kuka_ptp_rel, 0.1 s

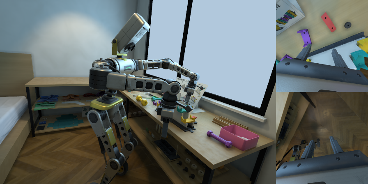R joints 88 56 -92 90 -91 86 27, 481 -309 148, -1 0 -100, 14 -99 0, 52. L joints 101 36 -119 67 -68 80 34, 529 275 139, -13 -2 -99, 15 -99 0, 69. Torso joints 410. Base. Camera 572 -884 471, -37 89 -25, 91 40 8

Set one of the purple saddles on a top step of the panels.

L: PTP_REL {A1 0.01, A2 3.22, A3 -1.21, A4 3.42, A5 -2.03, A6 -3.01, A7 4.11}
